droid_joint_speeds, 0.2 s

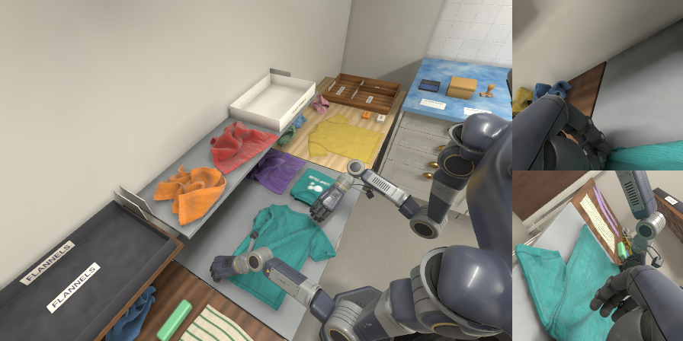R joints 14 0 -1 98 55 -89 -102, 410 -114 83, 34 23 -91, 3 96 26, 36, tips 15 21 124, 21 72 125, 4 72 125, -13 73 121, -28 75 109. L joints 17 27 -28 60 -25 -43 50, 646 269 25, 23 11 -97, -88 -41 -26, 0, tips 13 -47 122, 21 -51 124, 4 -55 124, -12 -50 122, -27 -51 109. Torso joints 661. Base. Camera 250 497 978, 43 -56 -71, -84 -54 -8

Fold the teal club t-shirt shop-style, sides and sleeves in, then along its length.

[-0.16, 0.27, -0.14, -0.20, -0.12, 0.27, 0.35, 0.63, 0.000, 0.000, 0.000, 0.000, 0.000, 0.000, 0.000, 0.000, 0.000, 0.000, 0.000, 0.000, 0.000, 0.000, 0.000, 0.00, 0.01, 0.00, -0.01, 0.00, 0.00, 0.00, 1.00, 0.000, 0.000, 0.000, 0.000, 0.000, 0.000, 0.000, 0.000, 0.000, 0.000, 0.000, 0.000, 0.000, 0.000, 0.000, 0.000, 0.000, 0.000, 0.00]
